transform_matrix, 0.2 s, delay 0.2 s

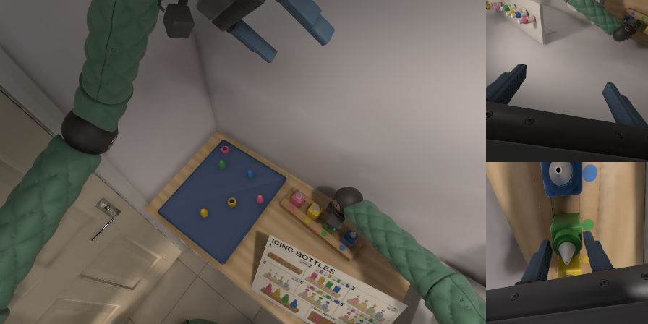R 725 -498 106, 0 0 -100, -94 33 0, 46. L 659 -281 912, 0 -75 -67, 42 61 -68, 110. Base. Camera 335 -315 1169, 46 17 -87, 25 -97 -6
right matrix: -0.332 -0.943 0.003 0.725 -0.943 0.332 0.002 -0.498 -0.003 -0.002 -1.000 0.106; gripper: 0.046
left matrix: -0.908 0.418 0.003 0.659 0.276 0.606 -0.746 -0.281 -0.314 -0.677 -0.666 0.912; gripper: 0.110
base: 0.000 0.000 0.000

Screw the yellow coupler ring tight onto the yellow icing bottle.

right matrix: -0.071 -0.997 0.006 0.725 -0.997 0.071 0.001 -0.498 -0.001 -0.006 -1.000 0.126
left matrix: -0.908 0.418 0.003 0.659 0.276 0.606 -0.746 -0.282 -0.314 -0.677 -0.666 0.912
